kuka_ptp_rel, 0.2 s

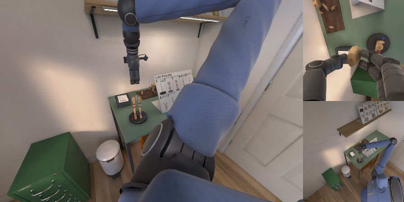R joints 31 138 -17 132 -73 23 -4, 388 -666 285, 19 -30 -93, -50 79 -35, 26, tips 0 -25 176, 15 24 178, -15 24 178. Torso joints 581. Base. Head -72 32. Camera 79 -94 519, 26 -80 -53, -95 -31 0

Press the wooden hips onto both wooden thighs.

PTP_REL {A1 1.09, A2 1.78, A3 2.71, A4 3.36, A5 -0.76, A6 2.68, A7 3.77}
GRIP(11.1)
